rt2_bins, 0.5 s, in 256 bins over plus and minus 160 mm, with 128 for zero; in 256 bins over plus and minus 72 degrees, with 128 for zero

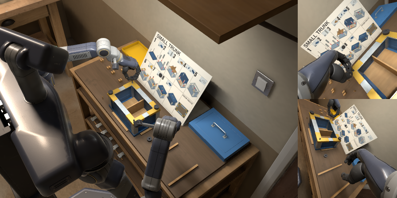R 412 -147 218, 0 0 -100, 77 63 0, 34, tips 15 22 124, 23 71 126, 7 72 125, -10 40 66, -21 39 59. L 519 259 161, 1 -4 -100, -95 32 -2, 17, tips 16 -31 124, 24 -63 126, 6 -62 124, -10 -43 56, -22 -42 51. Base. Camera -33 -646 1222, 38 53 -76, 81 -59 0

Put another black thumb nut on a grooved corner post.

0 128 128 128 128 128 128 164 128 128 128 128 128 128 128 128 128 128 128 128 128 128 128 128 128 125 124 130 124 249 128 128 128 128 129 128 128 128 128 128 128 128 128 128 128 128 128 128
